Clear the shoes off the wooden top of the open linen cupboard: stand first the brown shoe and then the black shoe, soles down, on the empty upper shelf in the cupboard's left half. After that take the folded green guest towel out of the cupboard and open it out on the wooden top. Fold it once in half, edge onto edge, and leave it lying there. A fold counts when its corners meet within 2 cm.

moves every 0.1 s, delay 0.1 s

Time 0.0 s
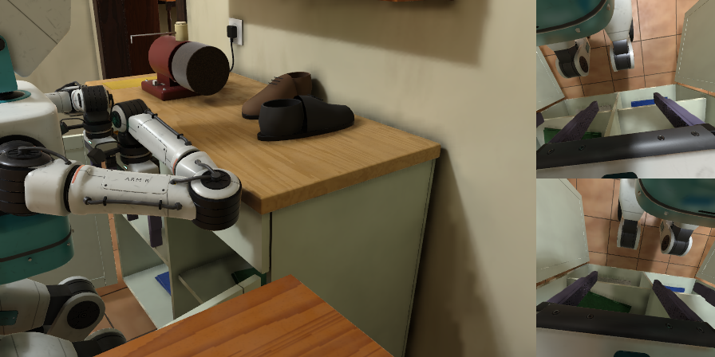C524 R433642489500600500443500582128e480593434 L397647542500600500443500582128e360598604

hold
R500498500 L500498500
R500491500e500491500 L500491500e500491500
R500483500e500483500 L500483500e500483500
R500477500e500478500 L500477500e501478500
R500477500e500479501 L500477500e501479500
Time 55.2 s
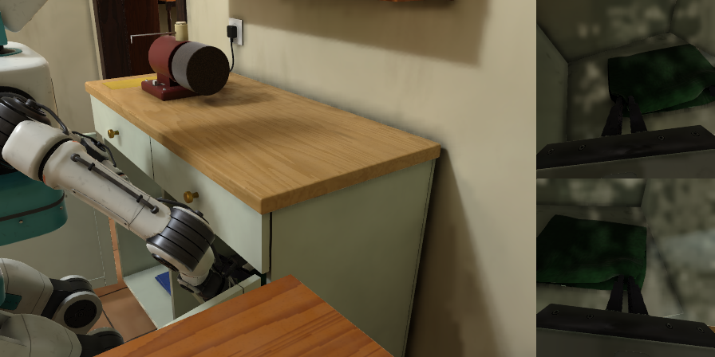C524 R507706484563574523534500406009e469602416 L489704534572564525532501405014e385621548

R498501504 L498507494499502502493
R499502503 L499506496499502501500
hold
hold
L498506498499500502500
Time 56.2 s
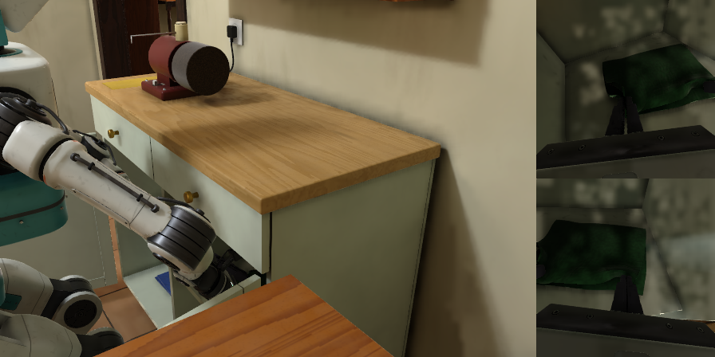C524 R503701484563574523534500406000e469600414 L487701530572565523530500405006e384620552

R494488497 L494488495
R496492498 L496492497
L499497499
R500499500
hold
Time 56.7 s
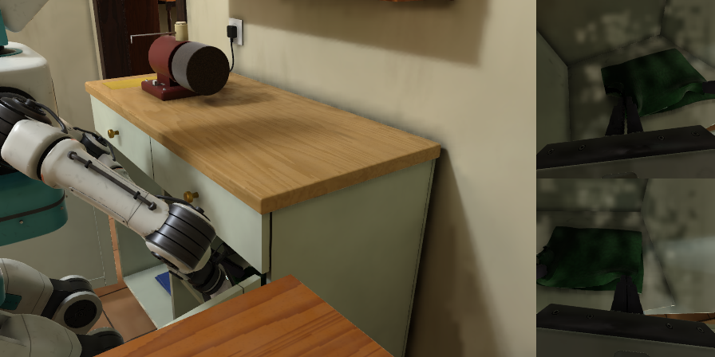C524 R501697483563574523534500406000e470598412 L485697528572566523530500405006e384620555

hold
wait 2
R500500499500499500513 L496505503499497501500
R500500497500499500526 L492510507499494502500
R499500496500499500500 L491511508499493502500
R498500497500499501540 L491511508499493502500
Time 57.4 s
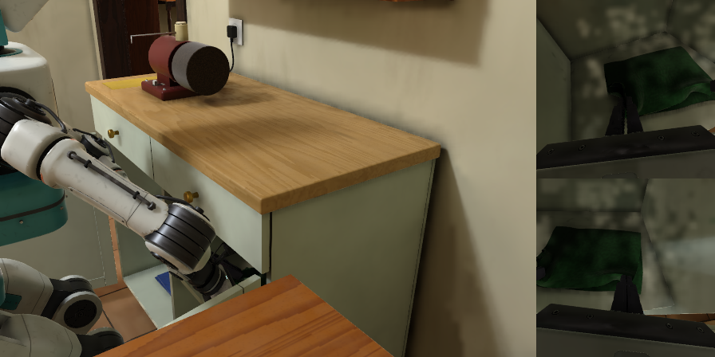C524 R501697482563574524535500406005e469598410 L482700530569567527537500407006e383621553

R499500497500499501500 L491511508499494502500
R499499497500499500526 L493509507500495502506
R499499497499499500500 L494505506500495501500
R499500497499499501513 L495502505500495501519
R499500497500499501500 L495501505500496501500
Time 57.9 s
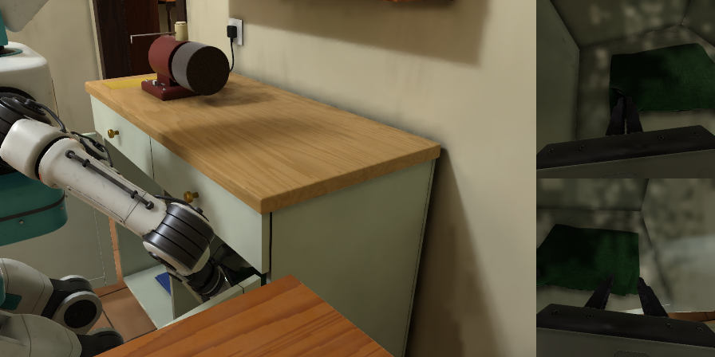C524 R501697481561575524537500407066e469596409 L479704534564569533546500411015e382623551

R499500497500499500513 L495500505500496500520
R499500497500499500500 L495500505500496500500
R499499497500499500500 L495500505500496500500
R500499498500499500500 L495500506500495500500
L494500507500495500500
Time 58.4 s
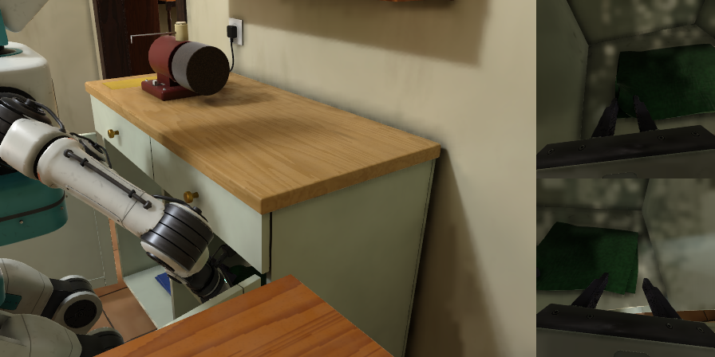C524 R500696479561575526539500408079e469596407 L476704537561570538553500415035e381623551

R500500500 L494500507500494500500
L494499506500494500509
L494492502
L493486497500500501527
L493484490499503502500
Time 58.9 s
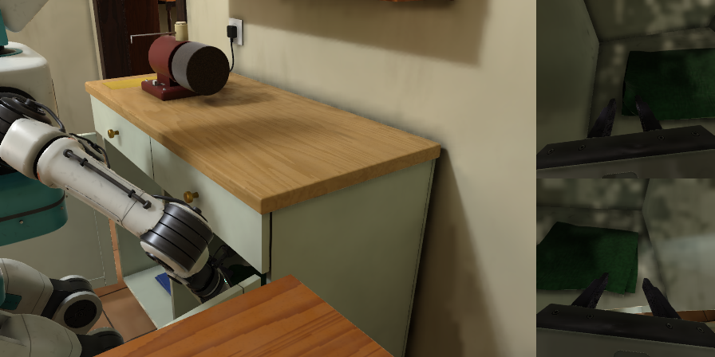C524 R500696479561575526539500408079e469596407 L472701538558570542559500419062e380624554

L493486485499506502518
L494491484499507502500
L495497485499506502500
L497499490499504502500
hold
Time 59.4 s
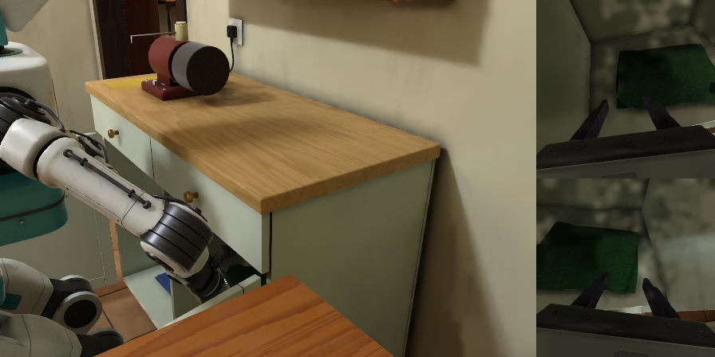C524 R500696479561575526539500408079e469596407 L469696531559573534550500413080e378623557

L500500500
hold
R500501501 L501501501
R499505506500502501500 L506504505
R499510512501505501500 L512508509500500501500
R499513513501505501500e502511521 L515510511
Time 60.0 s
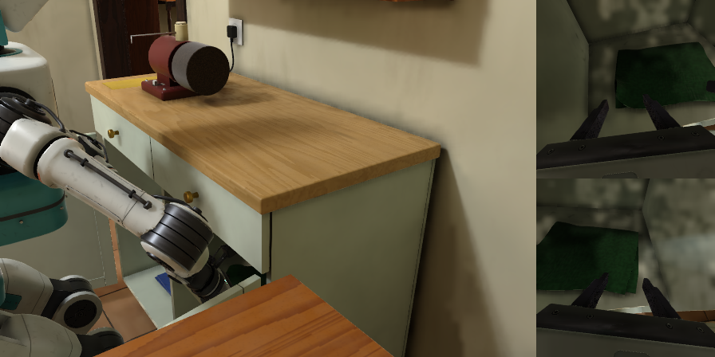C524 R500698481561576525537501407079e469598410 L471698532559573534550501413080e380623557

R499513512500505501500 L514511511500500501500
R500511509500503501500 L510511508
R500511505500502501500 L507511505
R501510502 L504510503
R501508502 L502509502
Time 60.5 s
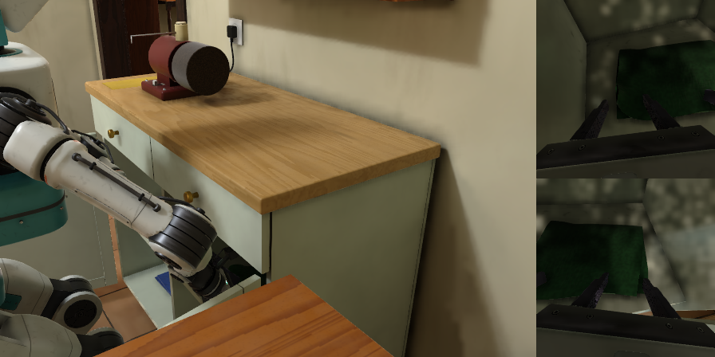C524 R500705486561577521530502405079e469603418 L477704537558574534550501413080e382622553

R501505500
L499503500501500501500
hold
hold
R500503501499500500490 L500502500500500500490
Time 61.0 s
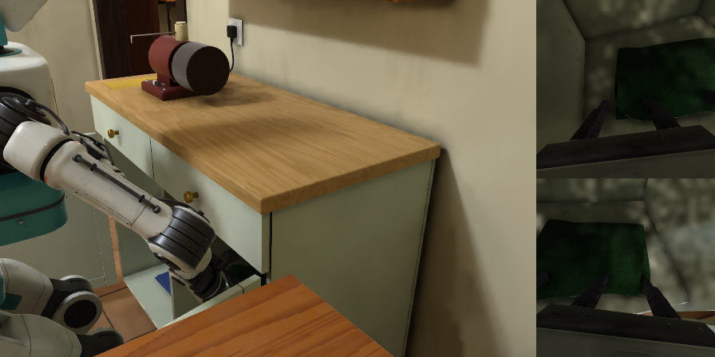C524 R500706486561576521531502405079e469603418 L477705537558574535550502413080e383622552

R499502502499500500490 L500502499500500501480
R499502502500499500490 L500502499500501501500
R498503503500499501490 L500502498501501501470
R499503501499499501490 L500502498501501501500
R498503502499498500490 L499503500500501501476
